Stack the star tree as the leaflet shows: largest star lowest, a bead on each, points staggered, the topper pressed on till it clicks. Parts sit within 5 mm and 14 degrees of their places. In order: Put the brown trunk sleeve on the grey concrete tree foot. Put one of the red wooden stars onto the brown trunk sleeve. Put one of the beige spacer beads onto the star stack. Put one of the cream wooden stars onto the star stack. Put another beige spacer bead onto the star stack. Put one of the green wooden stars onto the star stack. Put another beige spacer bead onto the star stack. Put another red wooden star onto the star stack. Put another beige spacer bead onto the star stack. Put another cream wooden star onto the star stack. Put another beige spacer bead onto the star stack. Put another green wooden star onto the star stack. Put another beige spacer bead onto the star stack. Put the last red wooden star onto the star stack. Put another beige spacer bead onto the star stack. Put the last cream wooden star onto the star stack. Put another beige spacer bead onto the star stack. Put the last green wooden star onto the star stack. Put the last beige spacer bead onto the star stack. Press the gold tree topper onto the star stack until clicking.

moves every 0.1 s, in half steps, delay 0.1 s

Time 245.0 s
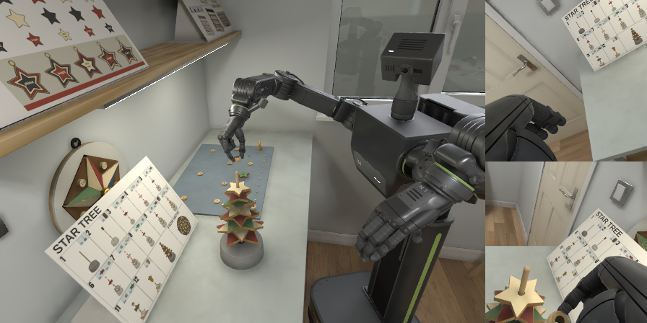C530 R492602431521593471418500443009t512524604i513553605m506538553r492535547l482535543e536577524 L558594337500600500599500516081t513510603i518411604m503410605r489410602l476412586e651576341

R503450440
R502476442
R501504451
R502526462
R502540479
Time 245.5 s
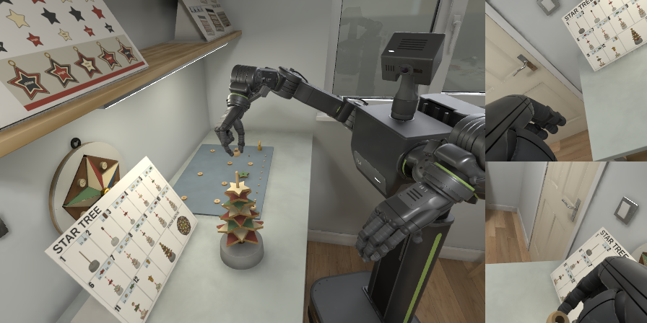C530 R493592418521593471418500443009t512524604i513552605m506538553r492535547l482535543e536572509 L558594337500600500599500516081t513510603i518411604m503410605r489410602l476412586e651576341

R503542490
R503534499
hold
hold
hold
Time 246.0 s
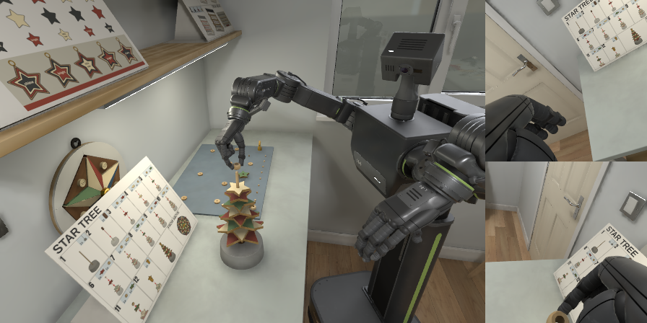C530 R493599415520593470418500443009t512524604i513552605m506538553r492535547l482535543e535575508 L558594337500600500599500516081t513510603i518411604m503410605r489410602l476412586e651576341

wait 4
R503500504
hold
hold
R503498504
hold
hold
R503502504
R501506503
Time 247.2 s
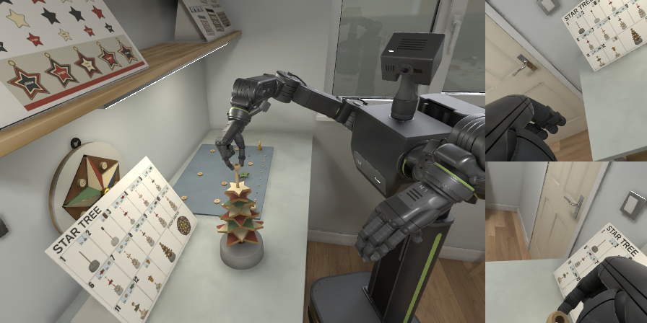C530 R493600415520593470418500443009t512524604i513552605m506538553r492535547l482535543e535575508 L558594337500600500599500516081t513510603i518411604m503410605r489410602l476412586e651576341

R502510501
R502512501
R504512502
R503514504
R503520504
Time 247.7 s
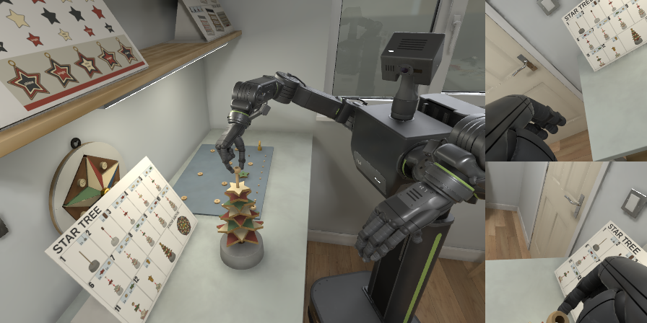C530 R493602415520593470418500443009t512524604i513553605m506538553r492535547l482535543e535576509 L558594337500600500599500516081t513510603i518411604m503410605r489410602l476412586e651576341

R503528504
R503540504
R503548504
R501546503
R503538504
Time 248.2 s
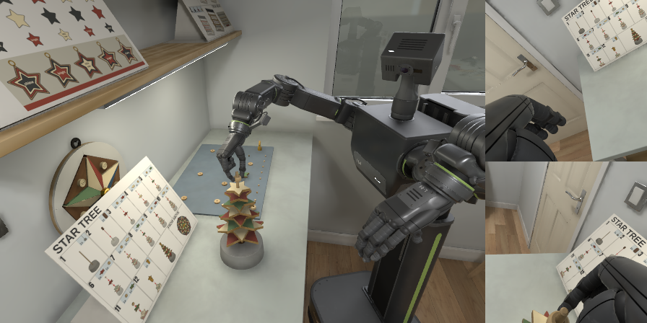C530 R493610415520593470418500443009t512525604i513553605m506538553r492535547l482535543e534578510 L558594337500600500599500516081t513510603i518411604m503410605r489410602l476412586e651576341

R503524504
hold
hold
hold
Rt501509498i501491498r500501500
Rt500503499i500497499
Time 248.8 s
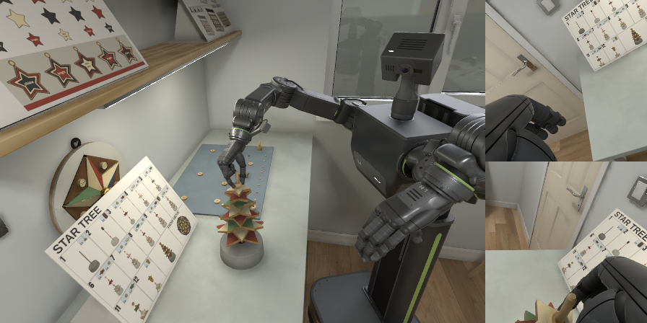C530 R493614415520593470418500443008t512525604i513553605m506538553r492535547l482535543e533581511 L558594337500600500599500516081t513510603i518411604m503410605r489410602l476412586e651576341

Rt500499500i500501500r500499500
R501496503t500498500r500499500
R501482503t500498500i500501500
R502468505t500498500i500502500e507482495
R502464517t500495500i500506500m500500501r500500501l500500501
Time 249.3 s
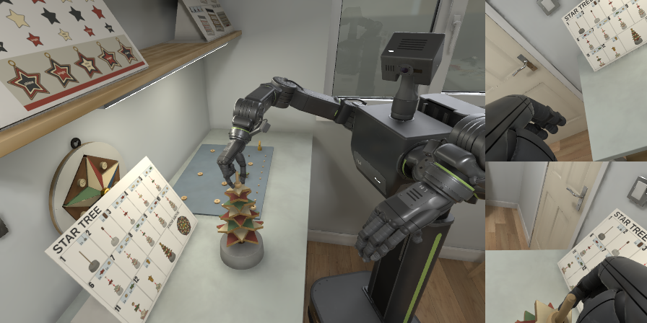C530 R492613415520593470418500443012t512522604i513555605m506538553r492535547l482535543e533579511 L557594337500600500599500516081t513510603i518411604m503410605r489410602l476412586e651576341

R500472534t500492500i500509500m500499504r500498502l501498502
R498482555500502500500m500500505r500499505l501499504
R499494574m500500505l500499503
R502512594500508500500m499500505r500500503
R503528608500516500500i500501500m499499504r500500502l500500501
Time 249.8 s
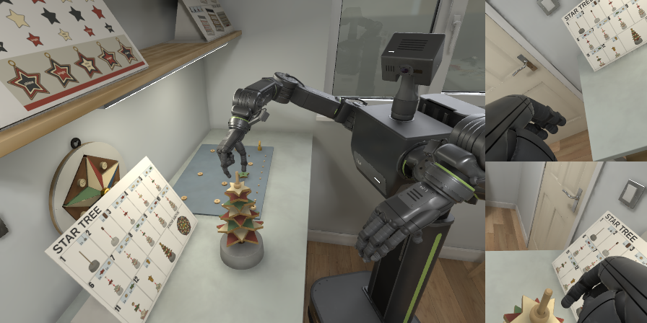C530 R492608424520593470417500444024t512514604i513564605m506538558r492534552l482533547e535578521 L558594337500600500599500516081t513510603i518411604m503410605r489410602l476412586e651576341

R508542616498526499500m500499503r500500502l500500501
R512550618498536499500l500500501
R514556614498542499500r500500502l500500501
R516560610498544499500l501500502e541506588
R515562608498546499500
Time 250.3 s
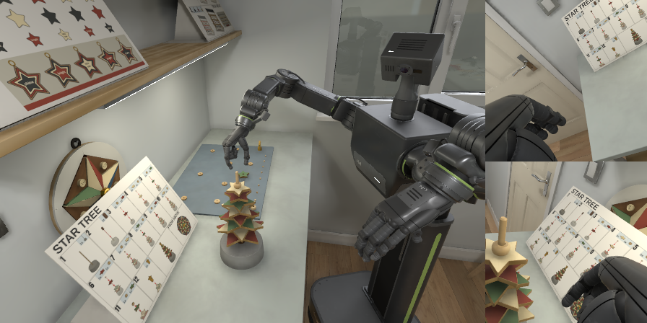C530 R493617446513593466408499461024t512514604i513565605m505537562r492534555l482533548e540580539 L558594337500600500599500516081t513510603i518411604m503410605r489410602l476412586e651576341

R517564609498546499500
R517564609499546497500
R517564609499546497500
R515562608500546500500
R515562608500546500500
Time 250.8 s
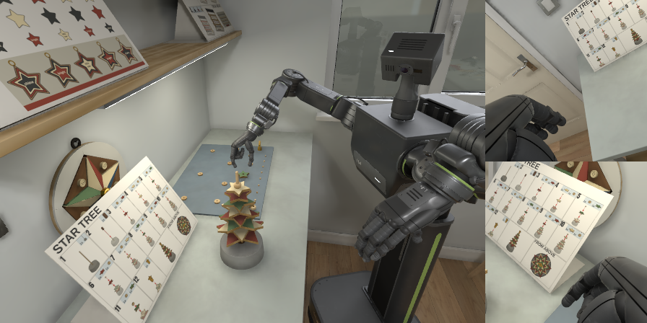C530 R496632471500592461400499497024t512514604i513565605m505537562r492534556l482533550e551586559 L558594337500600500599500516081t513510603i518411604m503410605r489410602l476412586e651576340

R515564608500546500500
R516564606498546499500e546538550
R516564606498546499500
R516564606498546499500
R515564608500546500500
